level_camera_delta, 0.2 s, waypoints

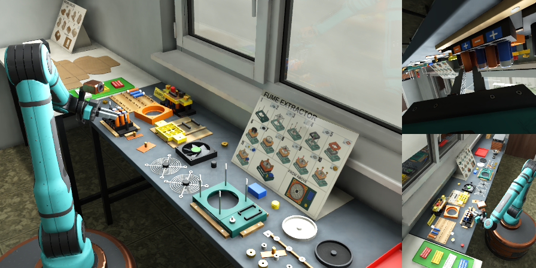R -390 820 1613, 95 31 0, 0 1 100, 17. Base. Camera 894, -1 49 87, 100 2 0

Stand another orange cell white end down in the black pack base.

R500499500500500500515 B500500500
